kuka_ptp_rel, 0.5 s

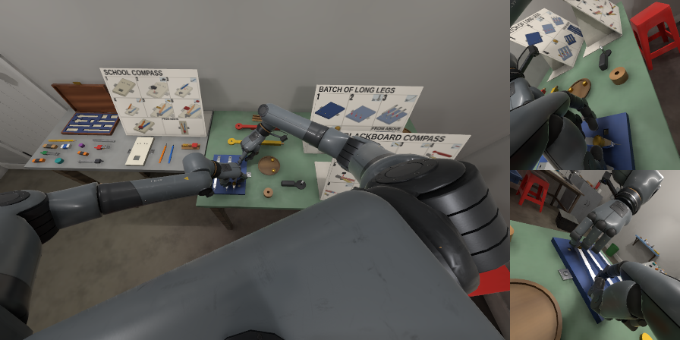R joints 28 40 -36 76 96 -71 -84, 518 -178 22, -2 15 -99, -12 98 16, 0, tips 35 77 94, 29 110 121, 6 40 65, -13 38 59. L joints 61 37 -98 102 59 -26 1, 421 -66 30, 0 1 -100, -5 100 1, 11, tips 18 -27 107, 26 -65 109, 6 -44 75, -13 -40 67. Torso joints 740. Base. Head -24 61. Camera 109 -26 696, 44 -19 -88, -40 -92 0

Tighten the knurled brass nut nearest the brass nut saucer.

L: PTP_REL {A1 -0.38, A2 -0.34, A3 -0.19, A4 -0.69, A5 -0.10, A6 0.37, A7 -0.29}
L: GRIP(11.1)
